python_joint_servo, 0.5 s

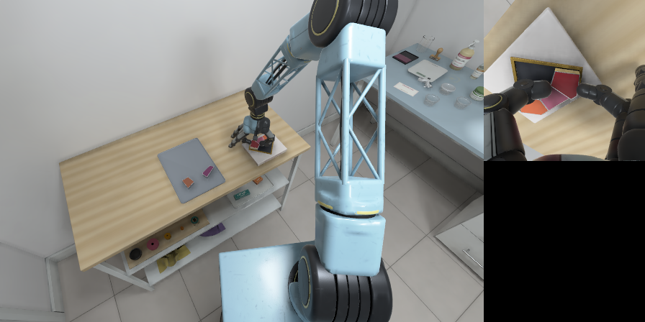R joints 11 47 19 105 -26 32 -48, 705 43 42, -1 0 -100, 28 96 0, 35, tips 0 -30 158, 30 111 168, 0 28 160, -30 111 168. Torso joints 540. Camera 13 194 881, 58 -7 -81, -13 -99 0
arm.servo_j([0.188, 0.823, 0.333, 1.839, -0.463, 0.565, -0.844])
arm.gripper.move(0.035)
arm.move_thumb(0.000, -0.030, 0.158)
arm.move_index(0.030, 0.111, 0.168)
arm.move_middle(0.000, 0.028, 0.160)
arm.move_ring(-0.030, 0.111, 0.168)
torso.move(0.540)

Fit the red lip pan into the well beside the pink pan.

arm.servo_j([0.185, 0.829, 0.330, 1.837, -0.464, 0.561, -0.842])
arm.gripper.move(0.020)
arm.move_thumb(0.000, -0.029, 0.157)
arm.move_middle(0.000, 0.026, 0.159)
arm.move_ring(-0.030, 0.111, 0.167)
